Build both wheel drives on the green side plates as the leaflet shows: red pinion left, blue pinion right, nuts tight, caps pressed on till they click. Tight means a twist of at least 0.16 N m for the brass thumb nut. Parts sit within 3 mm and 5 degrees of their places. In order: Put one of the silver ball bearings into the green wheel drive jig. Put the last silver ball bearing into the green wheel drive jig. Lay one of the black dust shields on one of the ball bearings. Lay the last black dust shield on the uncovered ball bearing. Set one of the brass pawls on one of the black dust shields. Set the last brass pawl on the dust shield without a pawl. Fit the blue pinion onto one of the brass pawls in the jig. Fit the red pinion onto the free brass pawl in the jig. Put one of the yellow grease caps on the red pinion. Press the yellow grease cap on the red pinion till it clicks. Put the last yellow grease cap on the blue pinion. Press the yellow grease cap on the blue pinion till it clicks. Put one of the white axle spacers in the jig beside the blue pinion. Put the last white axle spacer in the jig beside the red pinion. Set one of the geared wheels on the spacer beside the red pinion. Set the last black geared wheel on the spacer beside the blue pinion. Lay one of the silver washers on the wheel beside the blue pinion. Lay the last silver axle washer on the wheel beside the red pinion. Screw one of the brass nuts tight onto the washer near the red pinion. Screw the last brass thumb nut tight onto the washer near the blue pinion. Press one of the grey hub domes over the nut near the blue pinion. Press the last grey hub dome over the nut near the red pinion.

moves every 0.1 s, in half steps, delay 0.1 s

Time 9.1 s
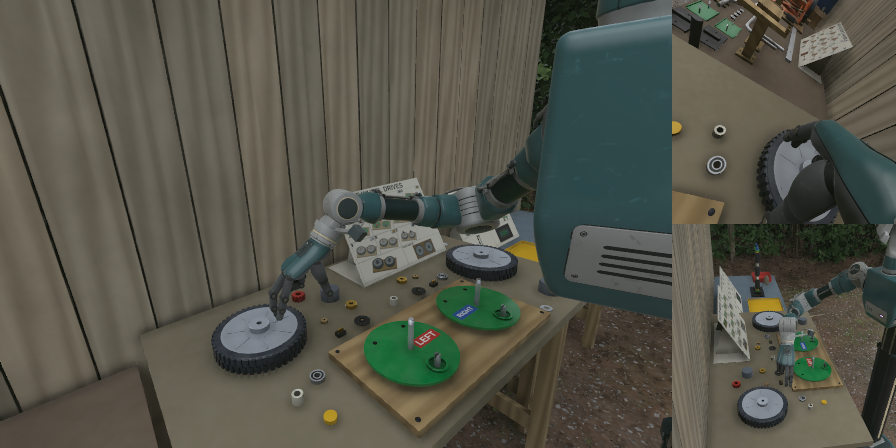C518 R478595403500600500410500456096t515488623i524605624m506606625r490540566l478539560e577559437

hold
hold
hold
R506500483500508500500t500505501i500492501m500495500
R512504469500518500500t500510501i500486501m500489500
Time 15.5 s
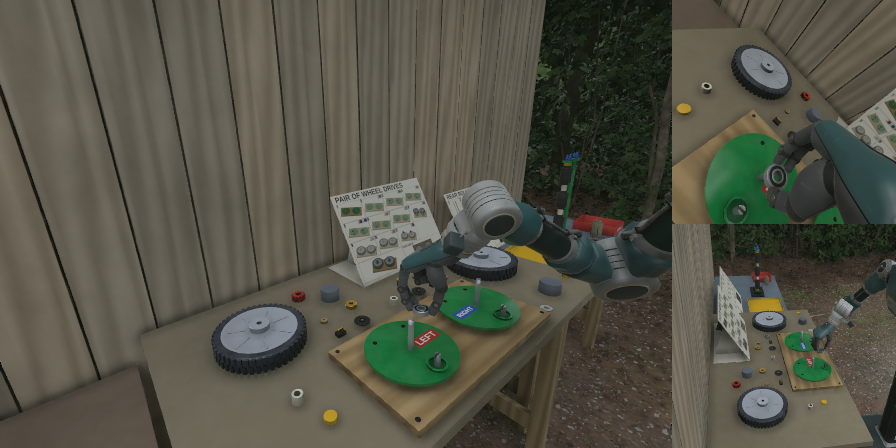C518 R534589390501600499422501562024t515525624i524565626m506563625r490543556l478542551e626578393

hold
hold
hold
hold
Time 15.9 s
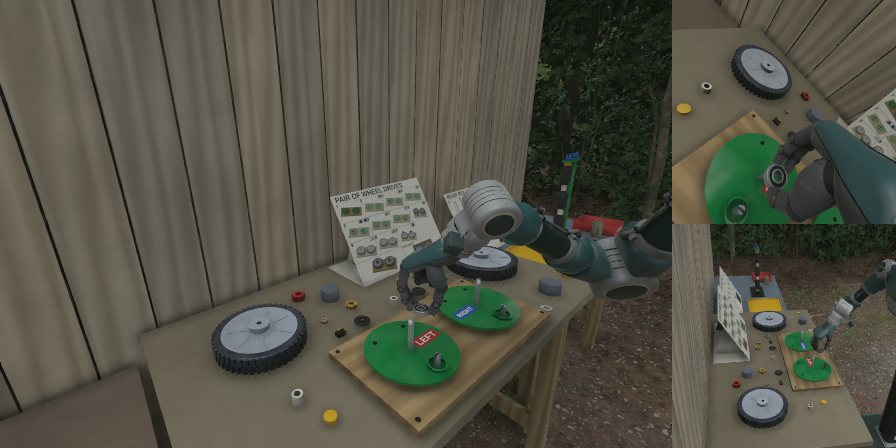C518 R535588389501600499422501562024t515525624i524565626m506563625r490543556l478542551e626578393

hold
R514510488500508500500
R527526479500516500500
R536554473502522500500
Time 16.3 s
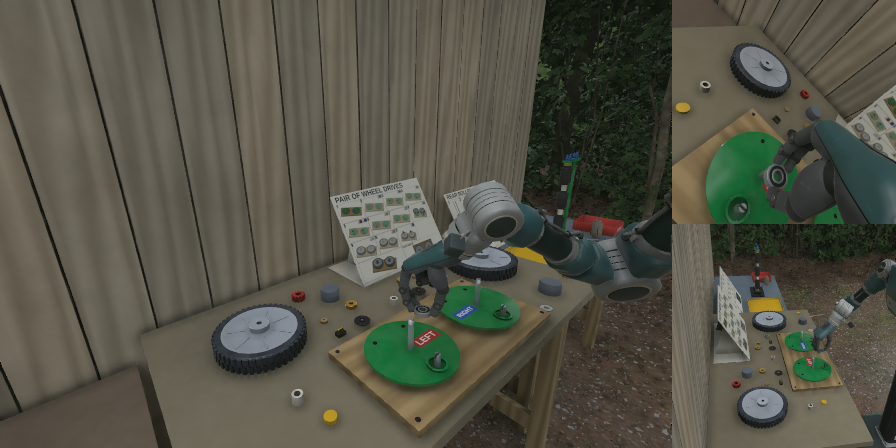C518 R536590388501600499424501565024t515525624i524565626m506563625r490543556l478542551e626578392

R534574474502526500500
R525574481502524500500
R512556489500520500500
R503530496500512500500
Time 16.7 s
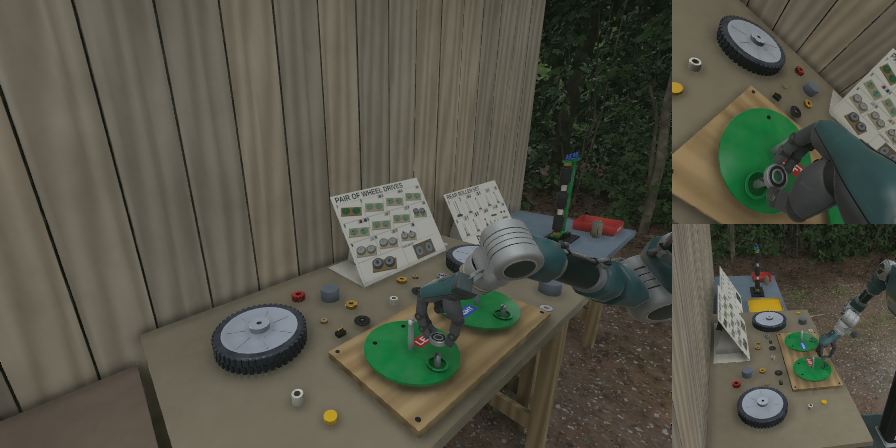C518 R542604384500600500436500577024t515525624i524565626m506563625r490543556l478542551e635583383

hold
hold
hold
R498504498
R498512500
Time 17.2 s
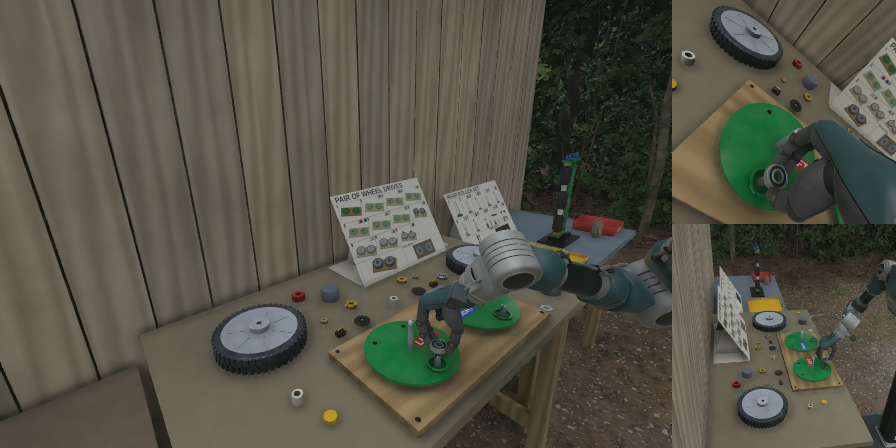C518 R542606384500600500438500579024t515525624i524565626m506563625r490543556l478542551e635584382

R498514500
R500512498
R501512496
R501514496
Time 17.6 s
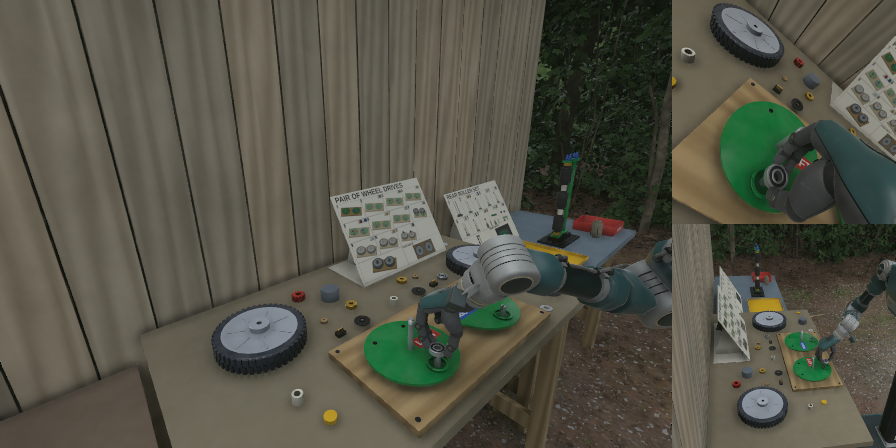C518 R542608385500600500438500579024t515525624i524565626m506563625r490543556l478542551e636584381

R500520498
R500524498e510498501
R500522498
R500514498
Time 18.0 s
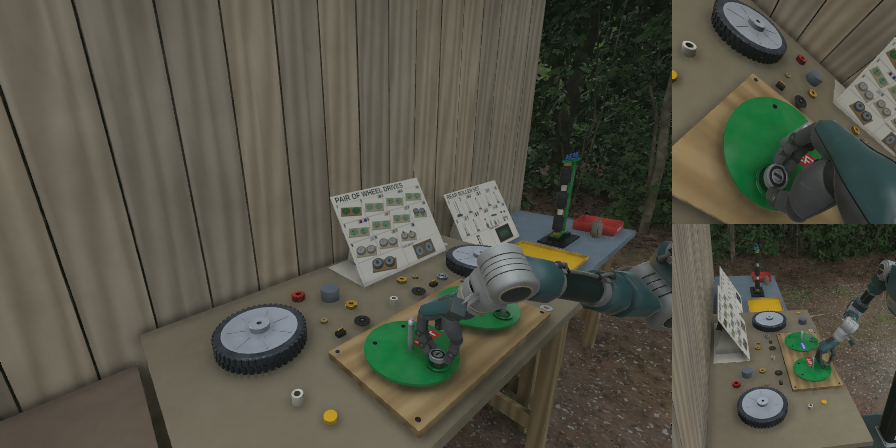C518 R542612385500600500438500579024t515525624i524565626m506563625r490543556l478542551e637584380

hold
hold
R498500498
hold
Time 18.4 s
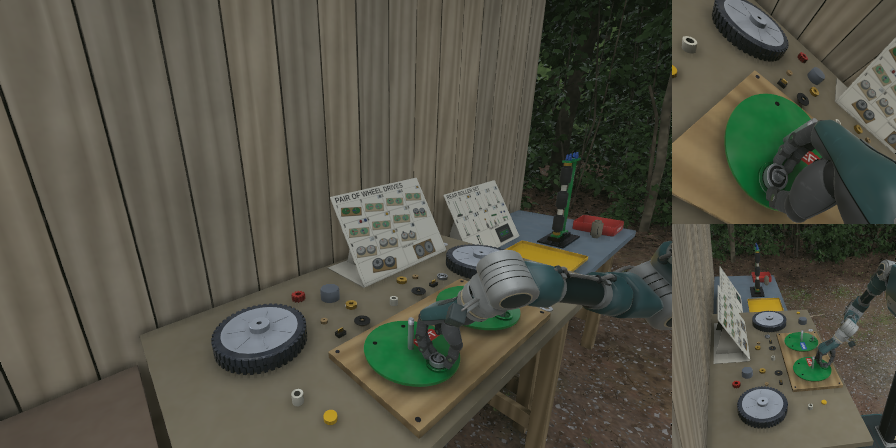C518 R542614385500600500438500579024t516525624i524565626m506563625r490543556l478542551e638584380

hold
hold
R501502496t500511498i499493498m500495498
R501504496t500504499i500498499m500498499
Rt500499500i500501500m500501500
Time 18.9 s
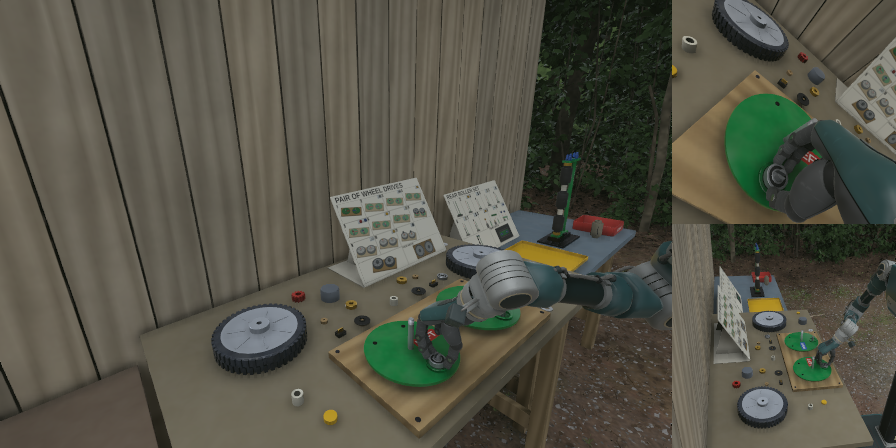C518 R542614385500600500438500579025t516524624i524565626m506563625r490543556l478542551e638584380

R500504498500500500500t500499500i500502500m500502500
Rt500499500i500502500m500503501
R500500498t500498500i500503500m500504501
R500482498500498500500t500495500i500508500m500509501r500499501l500499501
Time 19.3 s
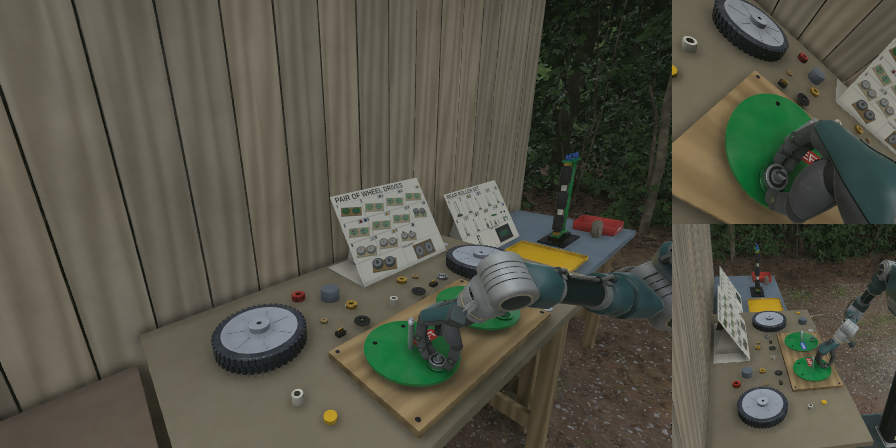C518 R542614385499600500438500579028t515522625i524566626m506564624r490543556l478542551e638584380

R500460500500496500500t500490500i500513500m500518501r500499502
R503430508500496500500t500493500i500510500m500514500r500498506l501498505
R507410521500496500500t500497500m500507500r500499504l501499504
R514404542500494500500r500498507l501498504e495470552
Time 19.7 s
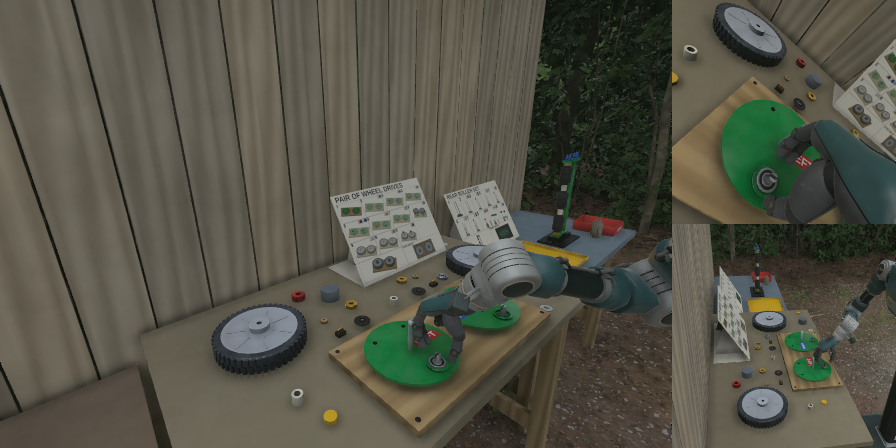C518 R542607385500600500437500577049t515514625i524578626m506579626r490542558l478540553e637583382

R522414564500494500500r500499505l500499504
R529432585500494500500m500499500l500500504
R533452597500494500500r500500502
R536470604502494500500
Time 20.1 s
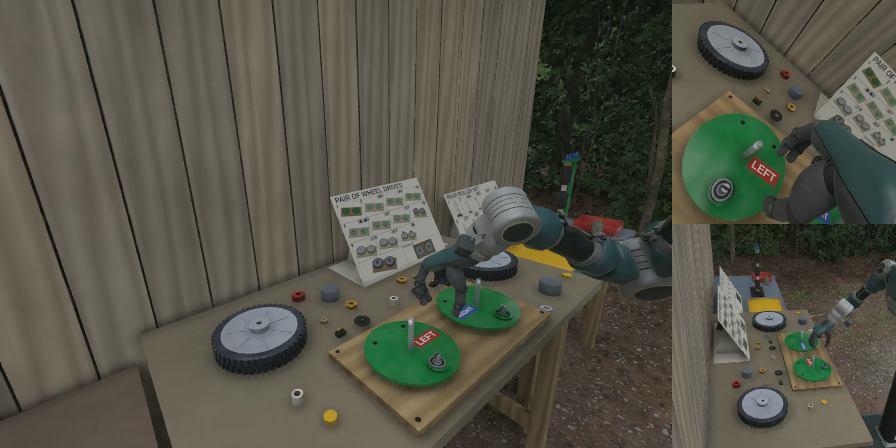C518 R546590397499600500434500575050t515514625i524579626m506579625r490540565l478539558e638577392

R536484606502494500500
R536496608500494500500
R535504610500494500500
R536512608502494500500
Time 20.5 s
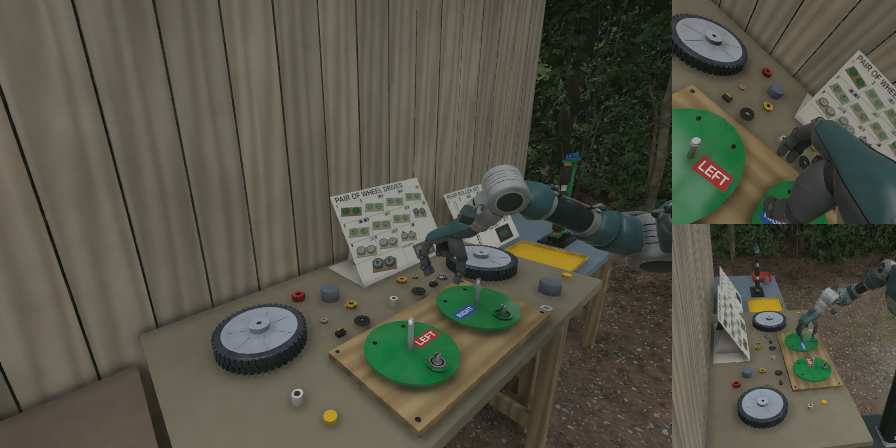C518 R554587422500600499430500571050t515515625i524579626m506579625r490540566l478539559e652565400

R536518606502494500500
R536524604502494500500
R536528606
R534532604502496500500
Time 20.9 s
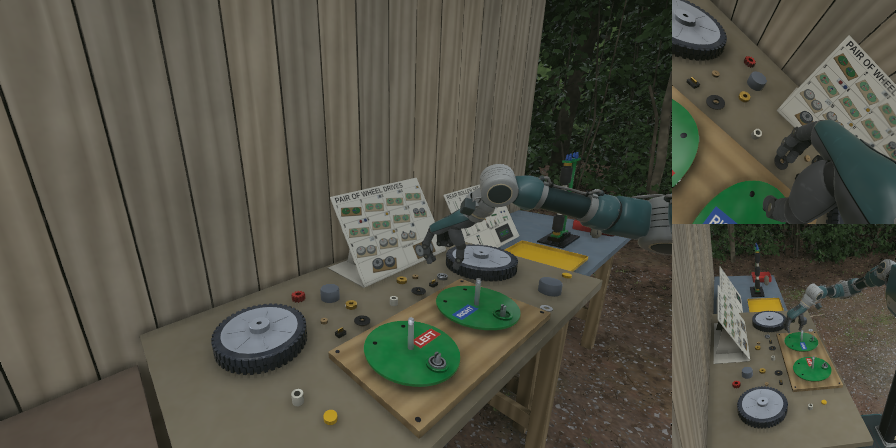C518 R560590441500600500427500568050t515515625i524579626m506579625r490540566l478539559e657560402

R534536604502494500500
R535540602502494500500
R535544600502494500500
R533548595502494500500
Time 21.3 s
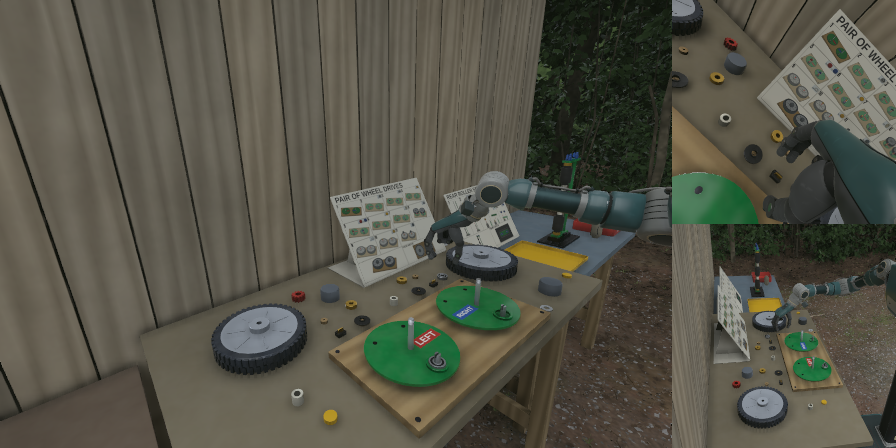C518 R567597462500600500424500565050t515515625i524579626m506579625r490540566l478539559e657557404

R532552593502494500500
R529558587502496500500
R526562574502496500500
R518556549502496500500
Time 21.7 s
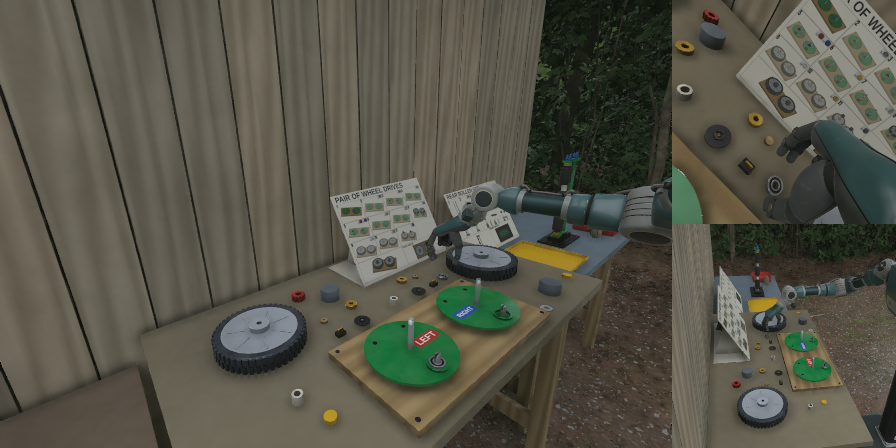C518 R573608482499600500422499562050t515515625i524579626m506579625r490540566l478539559e650557407

R511544526502496500500
R503524508
R502508500
hold
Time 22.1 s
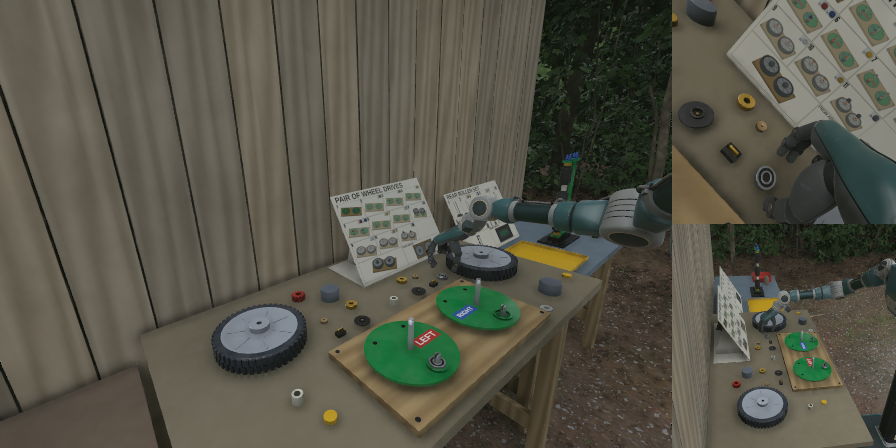C518 R575617489498600500420499560050t515515625i524579626m506579625r490540566l478539559e644559409

hold
R497514495t500505500i500495500m500495500
R495530493
R495538493t500505500i500494500m500495500
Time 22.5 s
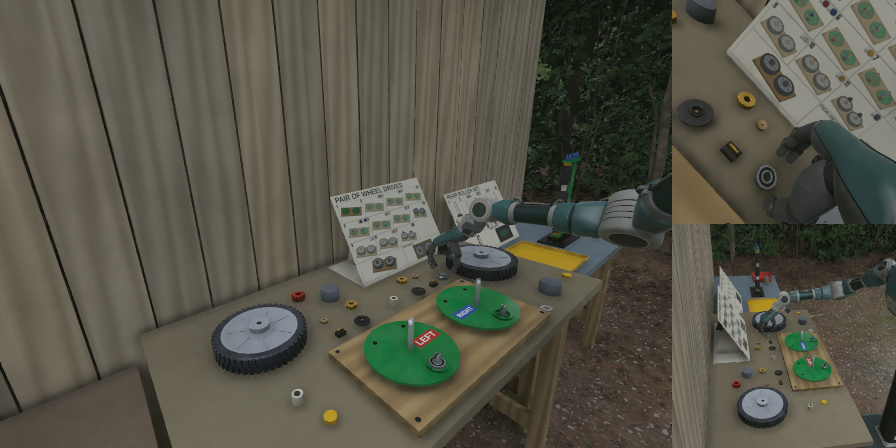C518 R575619489498600500420498560045t515516625i524577626m506577625r490540566l478539559e643559409

R497532495t500504500i500494500m500495500
R499520496t500504500i500494500m500495500
Rt500504500i500494500m500495500
R501506496t500505500i500493500m500495500
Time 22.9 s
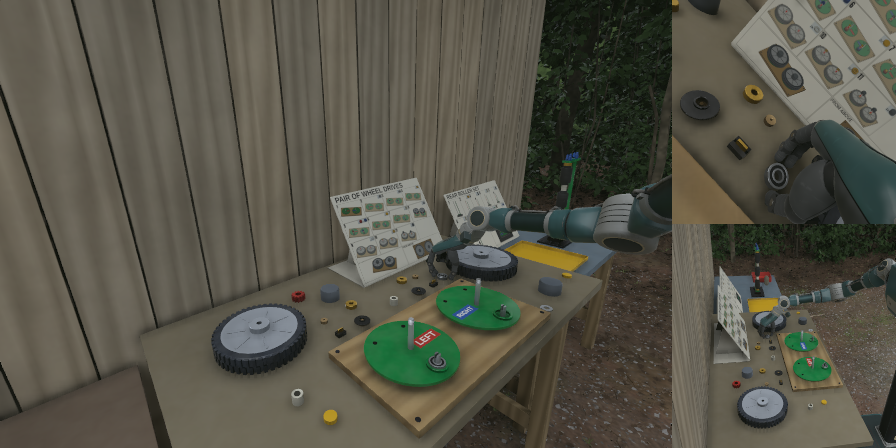C518 R574624489498600500420498560035t515520625i524570626m506570625r490540566l478539559e640561408

Rt500505500i500493500m500495500
Rt500506500i500493500m501495500
R501506496t500507500m501495500
Rt500502499i499499499m500495500
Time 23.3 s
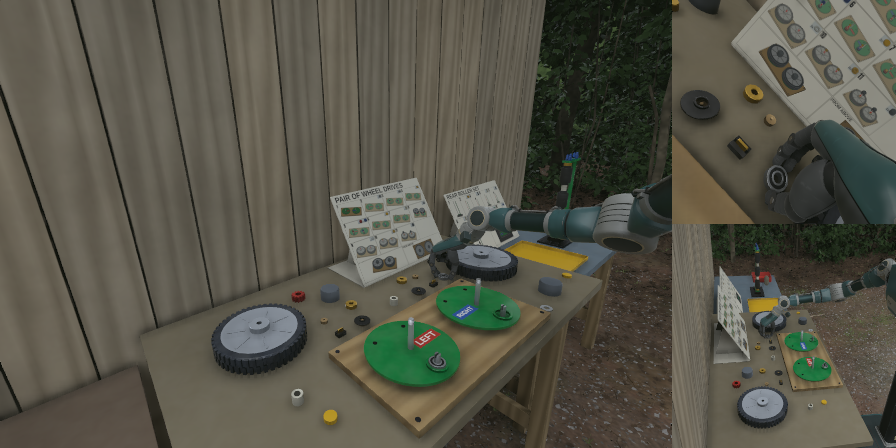C518 R574624489499600500420499560028t515521625i524563626m506564625r490540566l478539559e640561408

Rm500494500
Rt500509499i499494499m500498499
R501502496500500500500t500515497i499492498m500497498r500500498l501500498
R503488492500508500500t501521496i499490498m499496497r500500497
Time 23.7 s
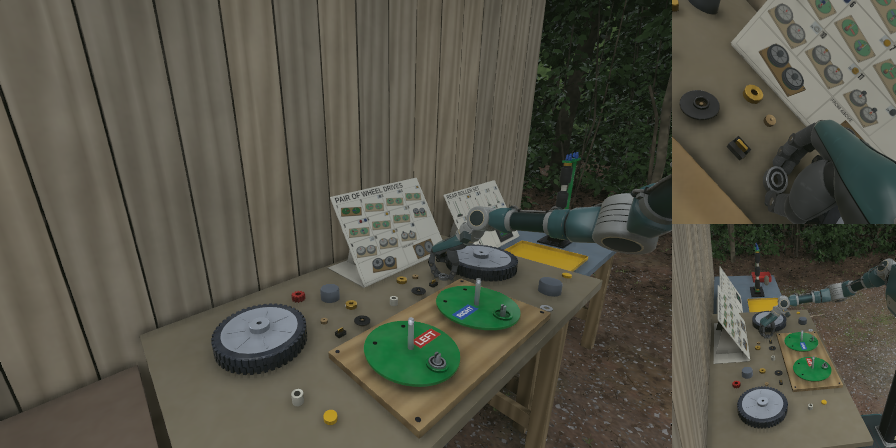C518 R574624489498600500420499560026t515520625i524562626m507561626r490540566l478539559e640561408

R507470491500518500500m499494497l501500497
R523446477500528500500r500500497
R542434457500532500500i498489496r500500497l501500498
R557436437500536500500l500500498
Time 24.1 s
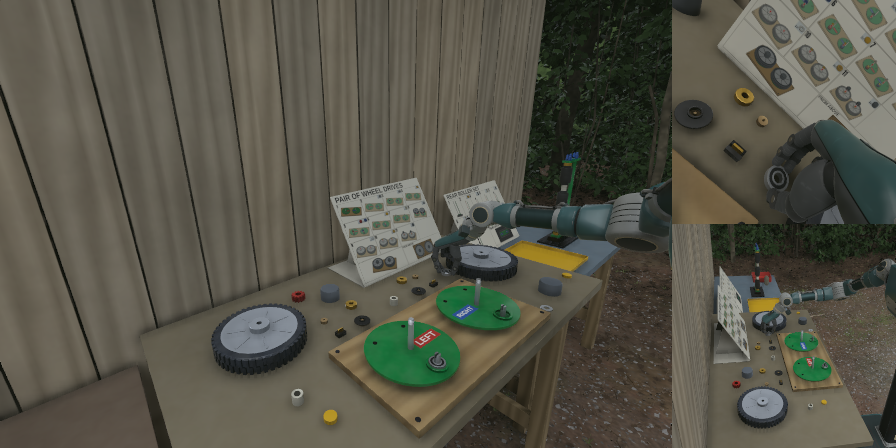C518 R579616485499600500431500573024t514523625i524562626m506562625r490540562l479539556e651560405

R561446426500536500500r500500497l500500498
R556458415498536500500
R551466408498536500500i498490497r500501497l500501498
R542472399498536500500
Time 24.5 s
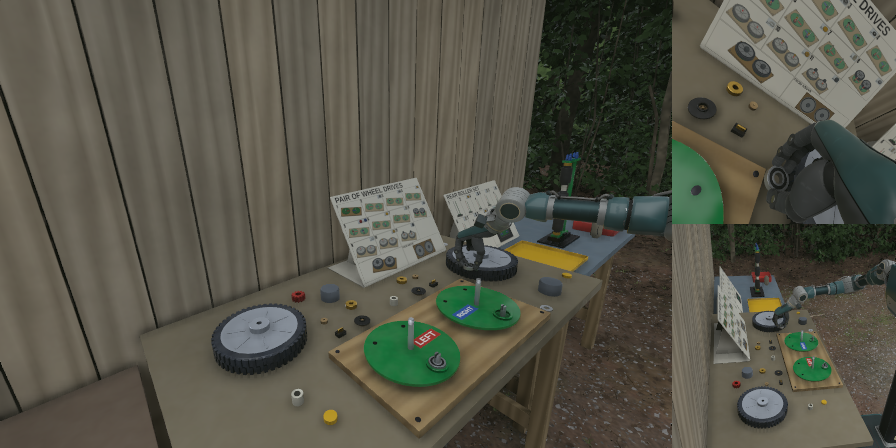C518 R591607469499600500452500588024t514523625i524562626m506562625r490540559l479540554e670555397

R535478394498536500500
R523484390498536500500r499501498l500501498
R513488389498538500500e529504464
R499492389498538500500
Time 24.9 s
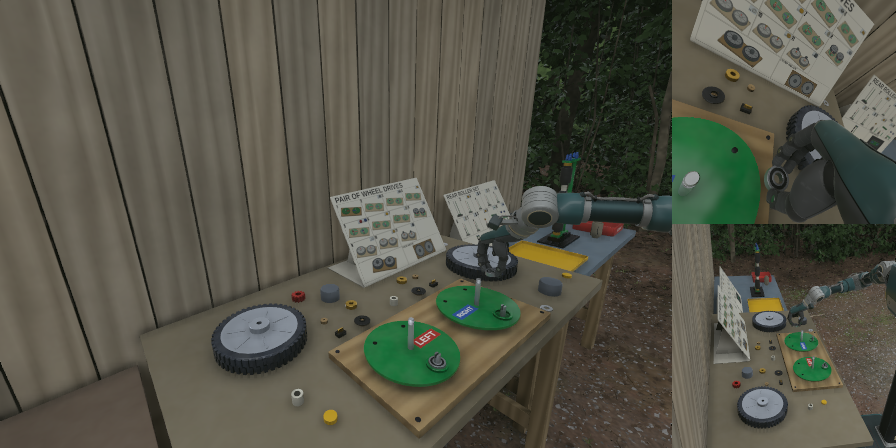C518 R596604451499600500472499596024t514523625i524562626m506562625r490541557l478541552e678553390

R489496389498536500500t503518496i498489497r500502499l500501499
R480504394498536500500
R475508404498536498500
R474514426498532498500
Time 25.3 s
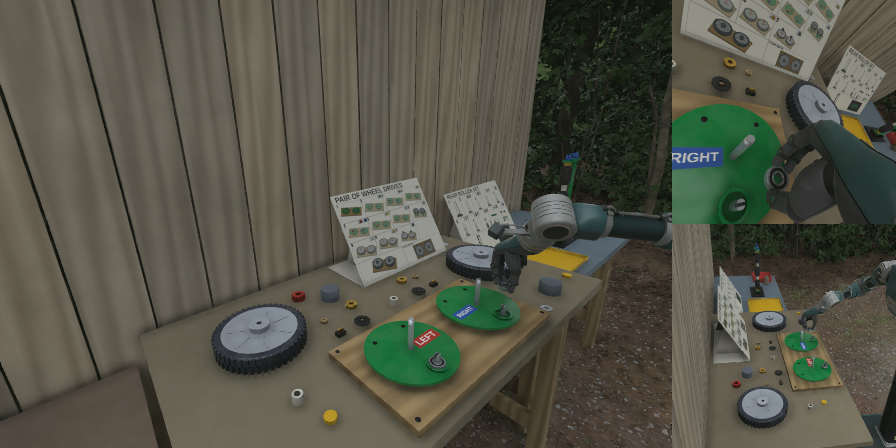C518 R594604428499600501500499600024t515523625i524562626m506562625r490543556l478542551e675564381

R478514453498526498500
R487512476
R495506491498506500500
hold
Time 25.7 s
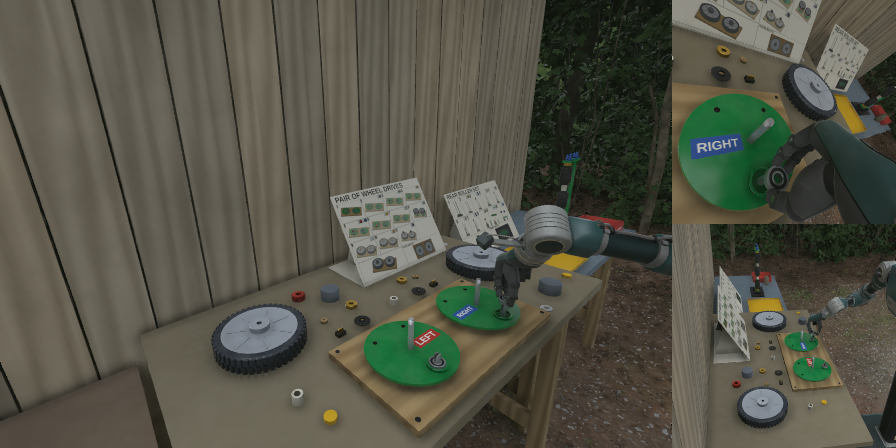C518 R591606422500600500512500599024t515523625i524562626m506562625r490543556l478542551e670571378

hold
hold
R498506500
R497512504
R497514504
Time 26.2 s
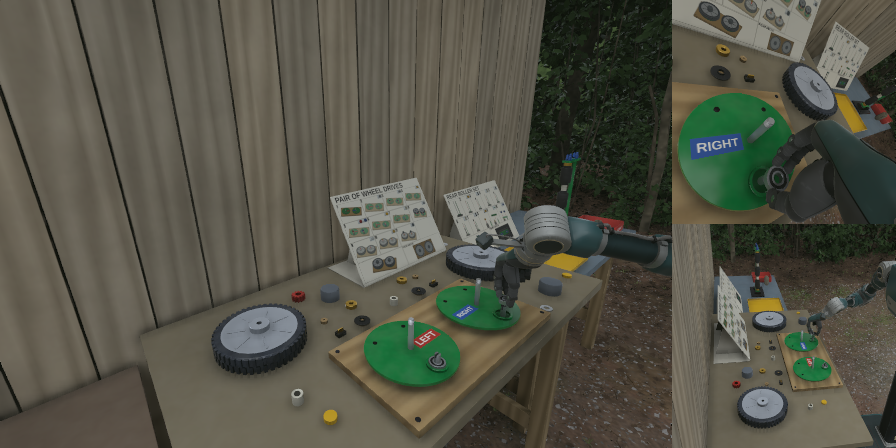C518 R591607423500600499512501599024t515523625i524562626m506562625r490543556l478542551e669572378

R498512500
R500512498
R501514496
R501518496
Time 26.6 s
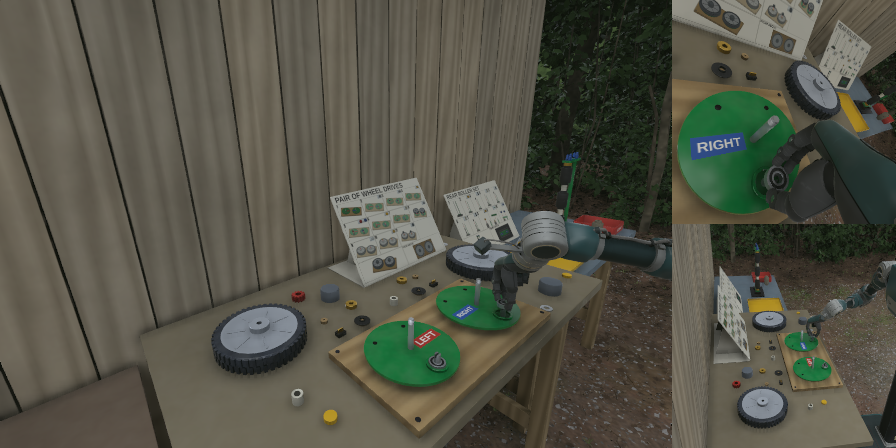C518 R591609423499600499512501599024t515523625i524562626m506562625r490543556l478542551e669572378

R501524496e506496497
R501522496
R501516496
hold
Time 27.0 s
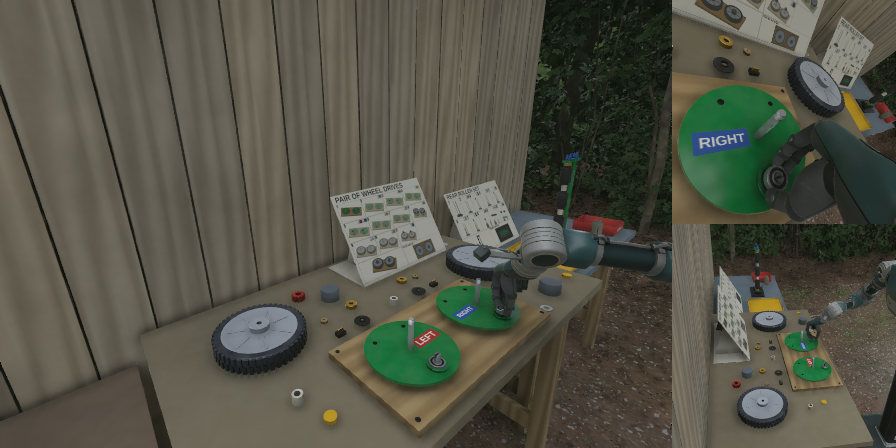C518 R591613423499600499512501599024t515523625i524562626m506562625r490543556l478542551e669572377

hold
hold
R500502498t500509498i499494498m500497499
R500504498t499500500i500499500m500499500
R501504496t500499500i500501500m500501500
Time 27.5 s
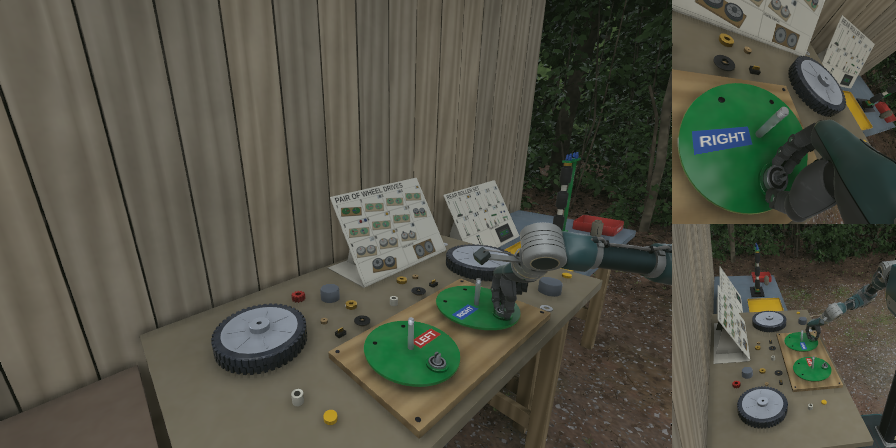C518 R591614423499600500512500599024t515523625i524562626m506562625r490543556l478542551e670572376

Rt500499500i500502500m500502500
Rt500499500i500503500m500503500
Rt500498500i500504500m500504500
R500494498t500494499i500513499m500511500r500499504l500498503
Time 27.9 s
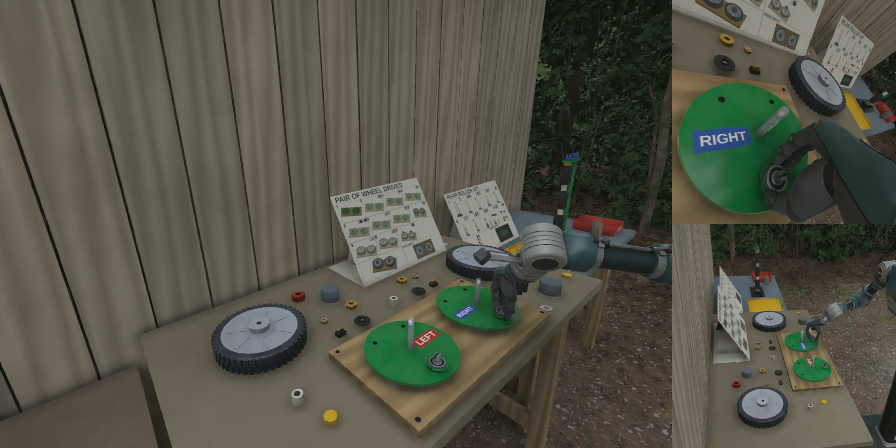C518 R591614423499600500512500599028t515521625i525564626m506564625r490543556l478542551e670572376

R501484496t500496499i500514499m500512500l500499503
R498484498t500500499i499510499r500498507l501498506
Rt500503500i499501500m500502500l501500504
Ri499497500m500498500r500500504l500500503
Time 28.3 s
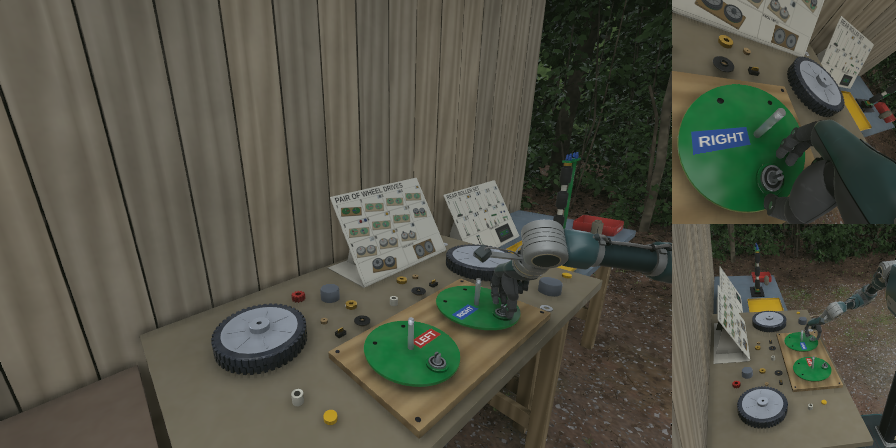C518 R591612423499600499512501599044t515517624i524577625m506576625r490541561l478540555e670572377

Rr500500502l500500502
Rt500501500i500498500r500500502
hold
Rr500500502l500500501
R498498500r500499501
hold
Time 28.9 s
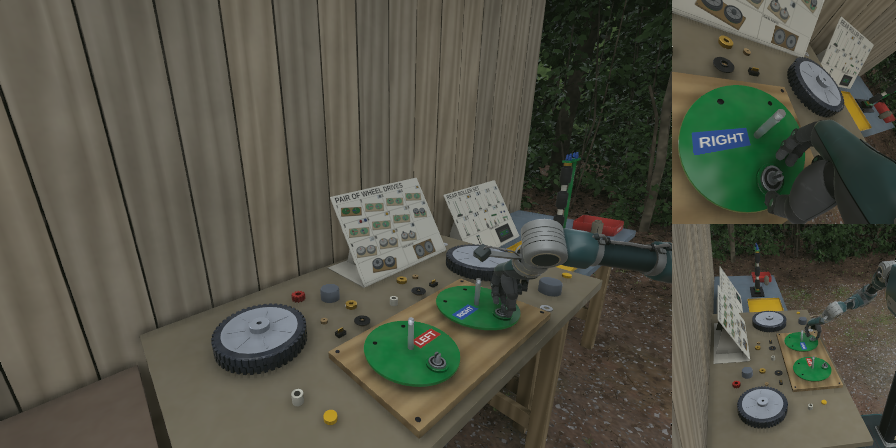C518 R591612423499600499512501599039t515520624i524573625m506573625r490541565l478540558e669572377

Rl501499501
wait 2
Rt500499500i500502500m500499500
Rt500493502i499510502m500491496
Rt499481502i495521502m499478480
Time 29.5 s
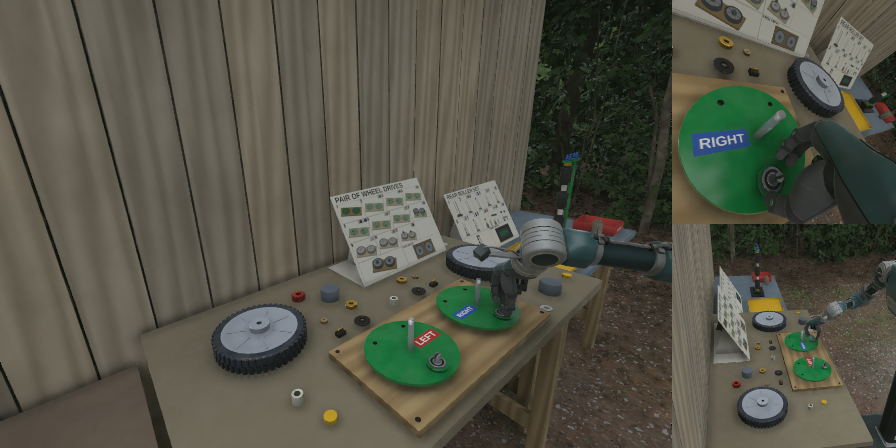C518 R591612423499600499512501599039t515520624i524574625m506573625r490540566l479539560e669572377

Rt500473499i495527499m500472461
Rt500475497i494521496m501480456
Ri495512497m501492471
Ri497505498m501498490
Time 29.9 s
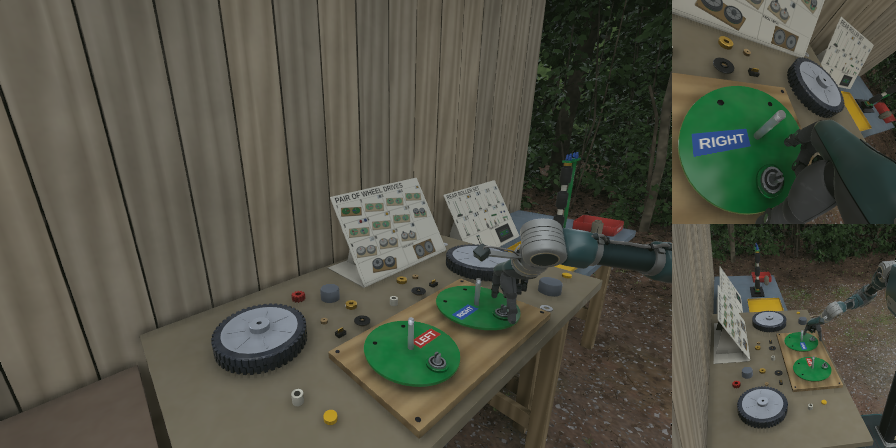C518 R591612423499600499512501599066t515492624i518602625m506543582r490540566l479539560e669572377

Rm500500496
hold
hold
R500478498502502500500t500505501i500499500
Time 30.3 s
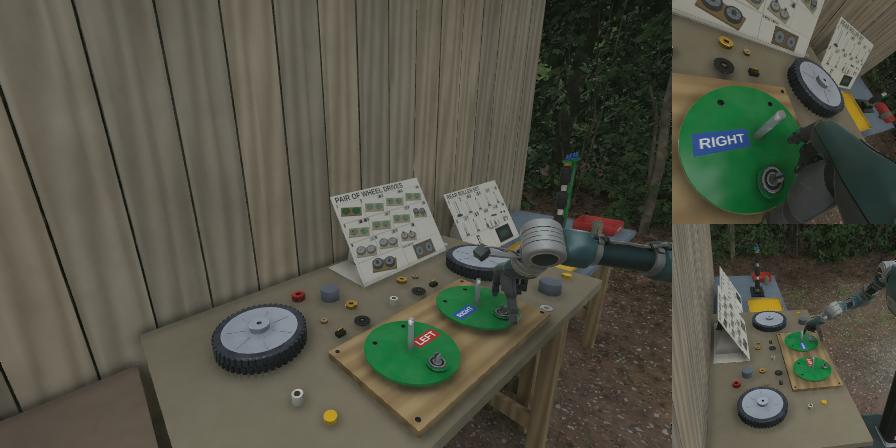C518 R591612423499600499512501599072t515488623i515606624m506543575r490540566l479539560e669572377

R496454501502506500500t500511502i500494502
R486426514500508500500t500515501i500488502
R472414528500510500500t500513498i500484499
R453424550500510500500t500509494i500488496e427508559
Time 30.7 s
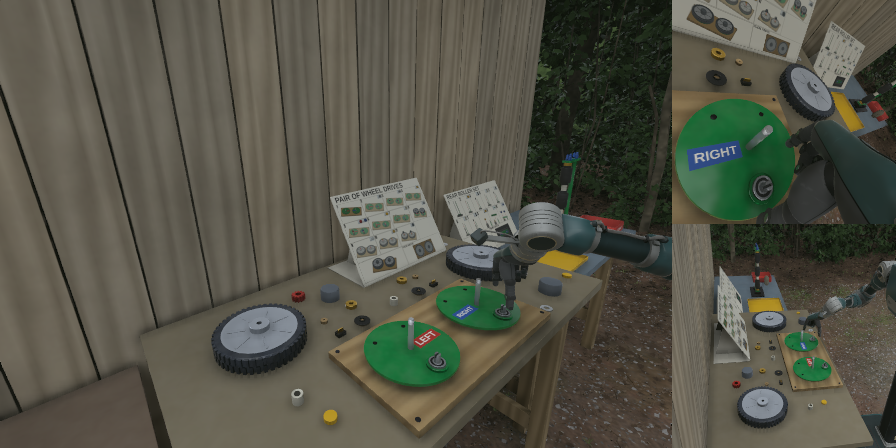C518 R589600426499600500517500599051t515502624i515593626m506543574r490540566l479539560e664573382

R438450566500510500500t500503497i500495497
R426484581500510498500t500502498i500499499
R424510584500510498500t500504502i500494498m500500499l500500499
R424530584502510500500t502500499i500499498m500501500l500500501
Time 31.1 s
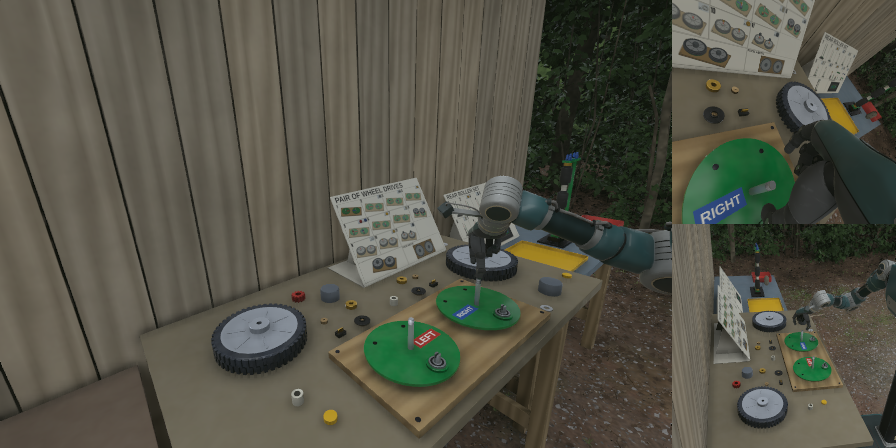C518 R577594439500600500523500597044t515507621i516588623m506543574r490540566l479539560e650574390

R426544583502510502500t500499499m500501500l500500501
R429558577502510500500t497499498m500500501l500500501e418496521
R431566575502510500500t499500499e419492519
R438574568502510500500e421494513
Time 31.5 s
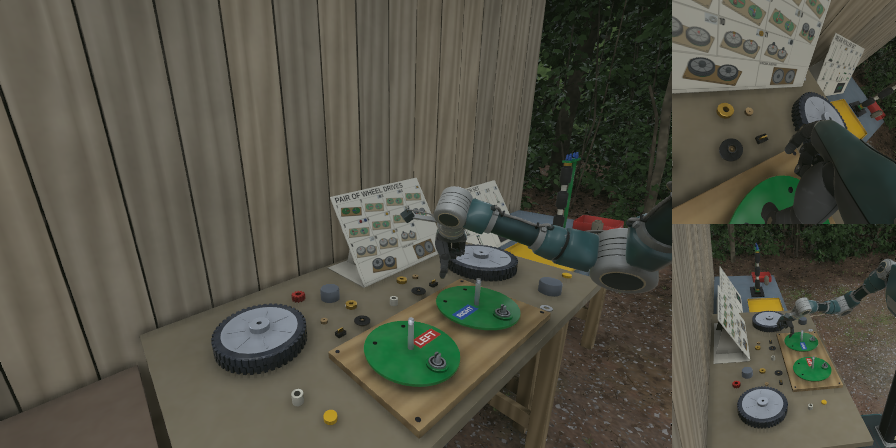C518 R560605458500600499531501595043t514507620i515587621m506544575r490540566l479539560e627574397

R447578559502510502500t500500499e426496506
R464568540502510500500t500499500e443496500
R481552522502508500500
R493530505
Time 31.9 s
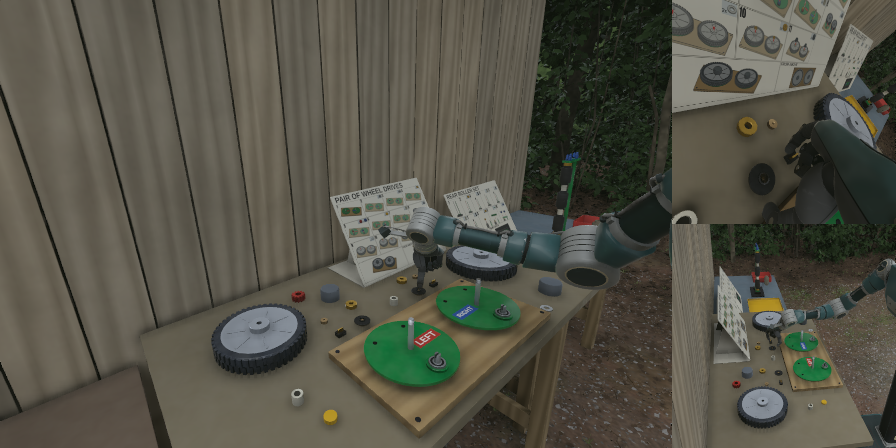C518 R552618467500600499537501593044t515507620i515587621m506544575r490540566l479539560e615573398

hold
hold
hold
hold
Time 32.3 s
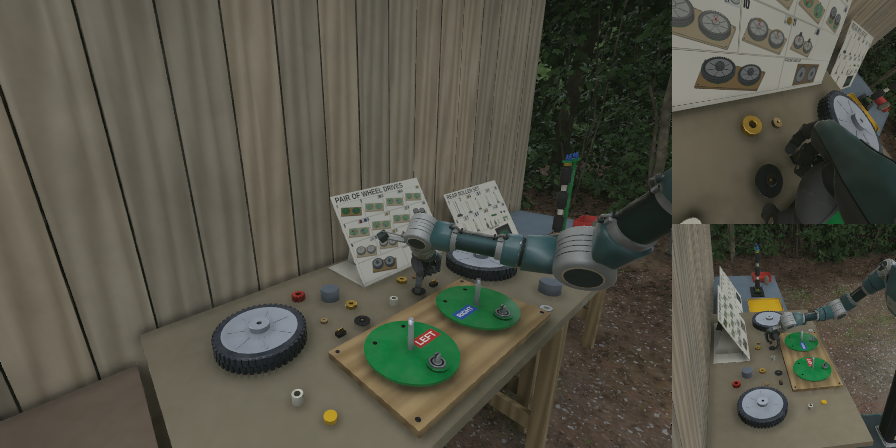C518 R552619467500600500537500593044t515506620i515587621m506544575r490540566l479539560e614574398

R499514496t500505493i500495492
R497530492t500505492
R497536492t500505492i500496492
R499530494t500505493i500496493
R500518498t501505494i501495495
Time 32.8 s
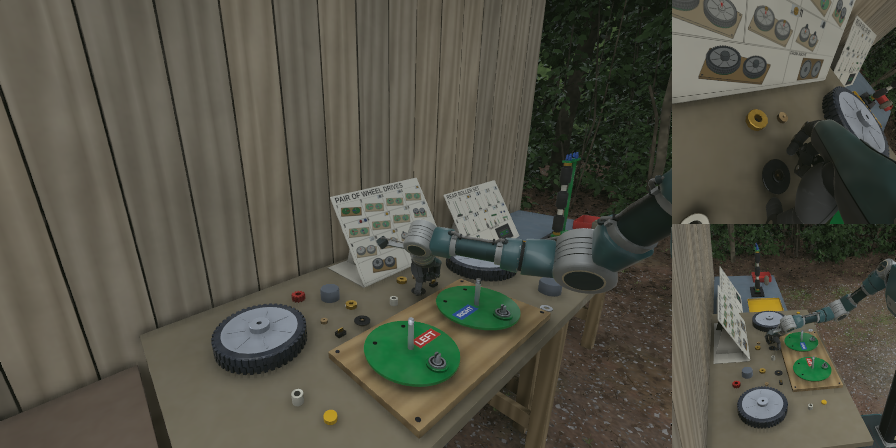C518 R551625467500600500537500593035t515512612i516581612m506544575r490540566l479539560e613575396

Rt501504496i501495497
R498500498t501505498i501496499
Rt501505500i501495500
Ri500495500
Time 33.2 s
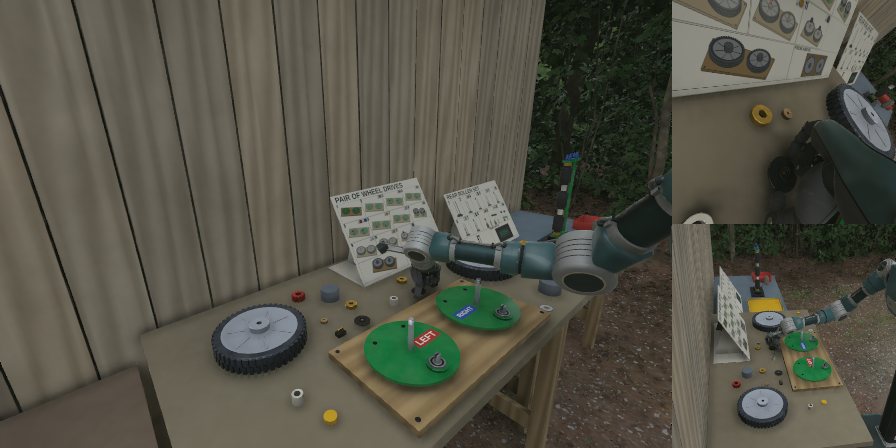C518 R551627467500600500537500593026t516518607i517575608m506544575r490540566l479539560e613575396

Rt500504500i500495500
Rt500498500i500499500
Rt500501499i501498499m500500498l500500499
Rt500502499i501497499m500500497r500500498l500500497
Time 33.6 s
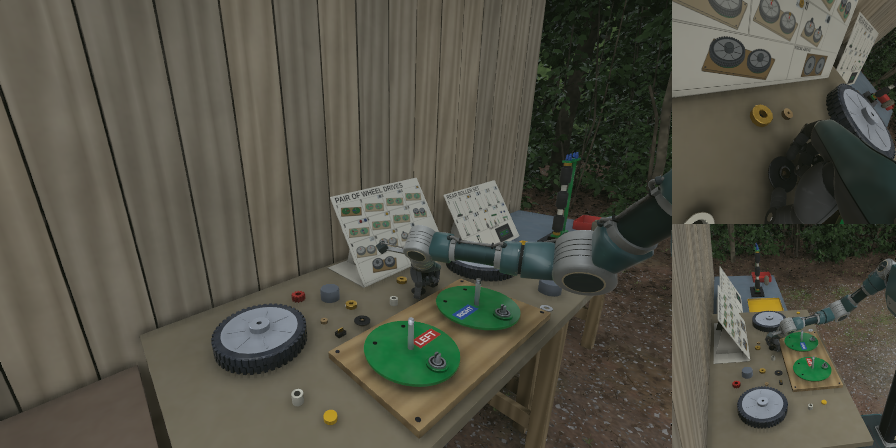C518 R551627466500600500537500593023t516519607i517572608m506544574r490540566l479539560e613575396

Rt500504499i500496499m500500497r500500497l501500497
Rt500504499i500496499m500500497r500500497
R500496498t500504499i500495499m500500497r500500497l501501497
R500482498502496500500t500505499i501495499m500500497r500500497
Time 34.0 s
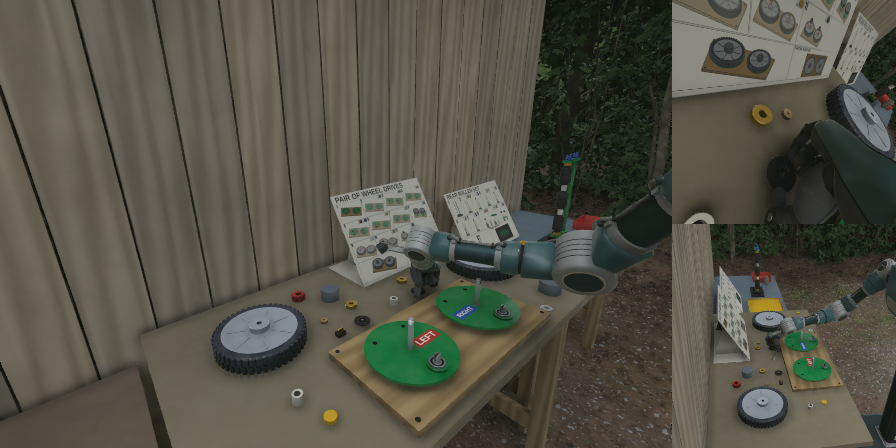C518 R551626467500600500537500593022t516521606i517572607m506544571r490540563l479539557e613575396

R503462496502490500500i501494499m500500497
R508432489500486500500t500507499i501493498m500500497r500501497l500500498
R515412480500484500500
R527404465500482500500t501507498i501492497m500500497r500501497l500500498e559490514
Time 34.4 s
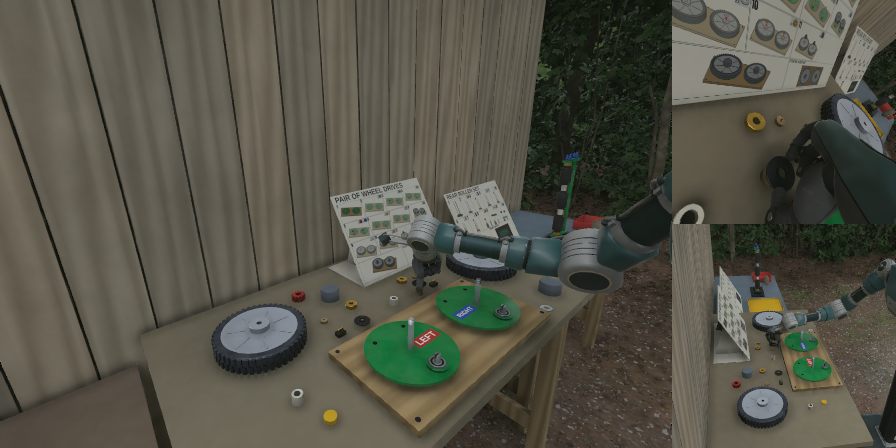C518 R553615465499600501529500596022t516521607i517571608m506544567r490540559l479540554e619574397

R541410451500482500500
R553422439500482500500
R560436429498482500500m500501498r499501499l500501499
R565450422498482500500
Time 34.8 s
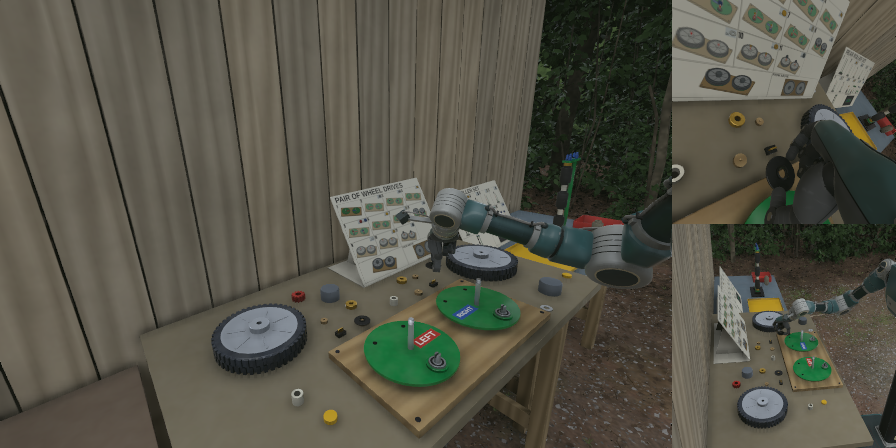C518 R561601456499600501519499598022t517521607i517571608m506544565r490541558l479540553e630574398

R570464419498482500500
R574480415500482500500r500501499l500501499e605486472
R574494413500482500500
R572512413498482500500
